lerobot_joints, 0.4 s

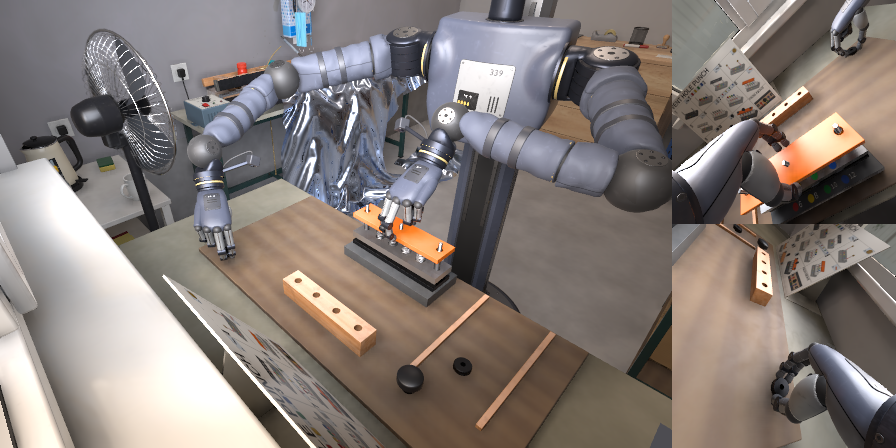R joints 75 51 -90 61 118 -49 -55, 639 -348 29, 0 0 -100, 64 76 0, 23, tips 15 28 124, 24 65 125, 6 66 125, -10 40 59, -21 39 53. L joints 77 23 -86 120 41 -91 83, 461 -9 124, 2 1 -100, -98 20 -2, 55, tips 14 -11 125, 24 -81 125, 6 -81 126, -10 -43 56, -22 -42 51. Torso joints 643. Base. Camera 1083 280 596, -67 -48 -57, -58 81 -1
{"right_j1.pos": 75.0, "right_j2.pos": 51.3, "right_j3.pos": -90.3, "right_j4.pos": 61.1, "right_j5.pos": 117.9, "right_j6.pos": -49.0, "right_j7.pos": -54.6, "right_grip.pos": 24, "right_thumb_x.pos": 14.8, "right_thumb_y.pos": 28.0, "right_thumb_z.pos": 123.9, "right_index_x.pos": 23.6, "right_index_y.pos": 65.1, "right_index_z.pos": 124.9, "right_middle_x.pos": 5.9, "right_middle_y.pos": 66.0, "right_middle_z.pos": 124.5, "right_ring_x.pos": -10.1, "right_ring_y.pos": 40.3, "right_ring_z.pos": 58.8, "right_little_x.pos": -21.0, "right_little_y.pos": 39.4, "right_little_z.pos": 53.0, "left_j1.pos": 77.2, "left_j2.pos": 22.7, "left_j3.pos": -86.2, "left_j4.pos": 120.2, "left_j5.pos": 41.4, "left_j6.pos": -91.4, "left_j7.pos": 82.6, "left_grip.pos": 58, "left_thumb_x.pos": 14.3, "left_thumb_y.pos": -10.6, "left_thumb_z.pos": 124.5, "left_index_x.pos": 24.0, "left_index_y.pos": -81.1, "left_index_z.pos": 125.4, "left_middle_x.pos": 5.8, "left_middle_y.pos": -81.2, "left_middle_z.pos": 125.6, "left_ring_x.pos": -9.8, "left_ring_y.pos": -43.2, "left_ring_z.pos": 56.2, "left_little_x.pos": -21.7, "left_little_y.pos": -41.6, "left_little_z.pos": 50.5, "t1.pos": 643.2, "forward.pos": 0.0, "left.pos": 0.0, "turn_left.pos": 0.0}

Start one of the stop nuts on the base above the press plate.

{"right_j1.pos": 75.1, "right_j2.pos": 51.4, "right_j3.pos": -90.3, "right_j4.pos": 61.3, "right_j5.pos": 117.8, "right_j6.pos": -49.2, "right_j7.pos": -54.4, "right_grip.pos": 8, "right_thumb_x.pos": 15.0, "right_thumb_y.pos": 35.9, "right_thumb_z.pos": 121.9, "right_index_x.pos": 22.5, "right_index_y.pos": 61.2, "right_index_z.pos": 123.9, "right_middle_x.pos": 5.9, "right_middle_y.pos": 62.0, "right_middle_z.pos": 123.6, "right_ring_x.pos": -10.0, "right_ring_y.pos": 41.5, "right_ring_z.pos": 56.6, "right_little_x.pos": -20.9, "right_little_y.pos": 40.5, "right_little_z.pos": 51.6, "left_j1.pos": 77.3, "left_j2.pos": 22.9, "left_j3.pos": -86.1, "left_j4.pos": 120.3, "left_j5.pos": 41.6, "left_j6.pos": -91.5, "left_j7.pos": 82.4, "left_grip.pos": 59, "left_thumb_x.pos": 15.3, "left_thumb_y.pos": -13.5, "left_thumb_z.pos": 124.6, "left_index_x.pos": 24.0, "left_index_y.pos": -79.1, "left_index_z.pos": 125.5, "left_middle_x.pos": 5.8, "left_middle_y.pos": -79.2, "left_middle_z.pos": 125.6, "left_ring_x.pos": -9.8, "left_ring_y.pos": -39.7, "left_ring_z.pos": 65.7, "left_little_x.pos": -20.7, "left_little_y.pos": -39.3, "left_little_z.pos": 60.0, "t1.pos": 643.2, "forward.pos": 0.2, "left.pos": 0.0, "turn_left.pos": 0.0}
